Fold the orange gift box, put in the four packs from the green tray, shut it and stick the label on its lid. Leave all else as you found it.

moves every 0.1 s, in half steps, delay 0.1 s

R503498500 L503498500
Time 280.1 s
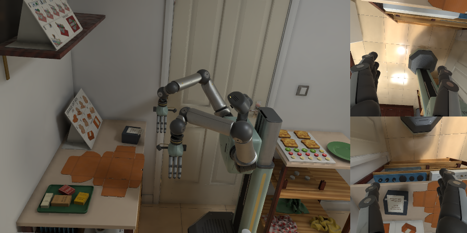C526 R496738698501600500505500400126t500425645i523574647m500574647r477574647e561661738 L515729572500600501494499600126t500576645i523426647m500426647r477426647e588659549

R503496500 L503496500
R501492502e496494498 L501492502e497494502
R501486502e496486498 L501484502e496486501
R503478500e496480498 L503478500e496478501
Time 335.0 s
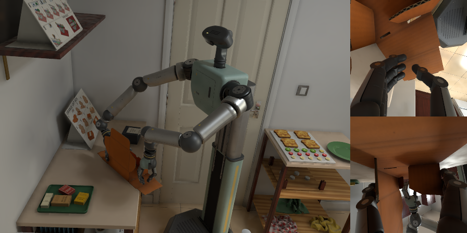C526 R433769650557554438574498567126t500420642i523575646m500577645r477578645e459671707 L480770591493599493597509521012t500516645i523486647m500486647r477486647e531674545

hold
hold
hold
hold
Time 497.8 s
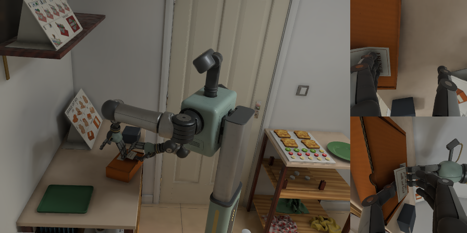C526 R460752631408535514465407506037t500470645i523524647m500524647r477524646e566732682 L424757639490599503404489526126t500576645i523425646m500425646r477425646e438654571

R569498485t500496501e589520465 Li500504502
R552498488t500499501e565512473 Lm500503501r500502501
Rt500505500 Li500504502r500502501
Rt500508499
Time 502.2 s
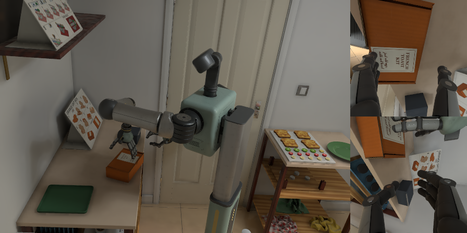C526 R482745662407534515466406506040t500470645i523528647m500528647r477528646e595709708 L438747631487599503404487525126t500576645i523426647m500425646r477426647e435644560

L430442415e491446409
L424450410
L425450411
L425450411
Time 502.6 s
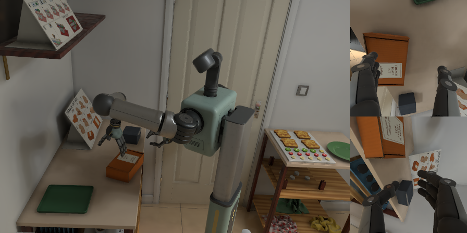C526 R482744661407534515466406506040t500470645i523528647m500528647r477528646e595709708 L423734613487599504404486526126t500576645i523426647m500426647r477426647e434635539

L433454418
L458470449
hold
L503500500498500501500
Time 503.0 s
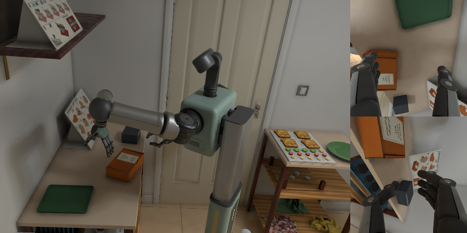C526 R482744661407534515466406506040t500470645i523528647m500528647r477528646e595709708 L411727599487599504404486525126t500576645i523426647m500426646r477426647e436633528

hold
hold
hold
hold
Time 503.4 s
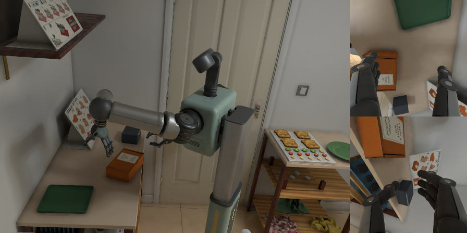C526 R482745661407534515466406506040t500470645i523528647m500528647r477528646e595709708 L411727599487599503404486525126t500576645i523426647m500426646r477426647e436633528

hold
L502498499
hold
hold
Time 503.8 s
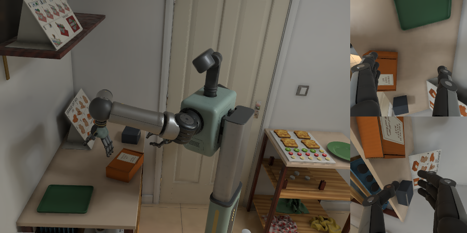C526 R482745661407534515466406506040t500470645i523528647m500528647r477528646e595709708 L411727599487599503404486526126t500576645i523426647m500426646r477426647e436633528

hold
hold
hold
hold
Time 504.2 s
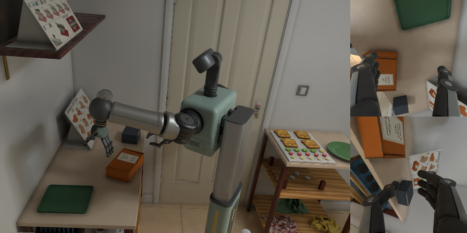C526 R482745661407534515466406506040t500470645i523528647m500528647r477528646e595709708 L411727599487599503404486525126t500576645i523426647m500426646r477426647e436633528

hold
hold
hold
hold
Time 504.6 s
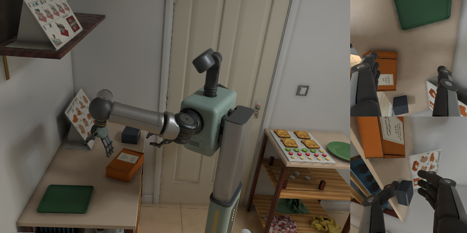C526 R482745661407534515466406506040t500470645i523528647m500528647r477528646e595709708 L411727599487599503404486525126t500576645i523426647m500426646r477426647e436633528

done
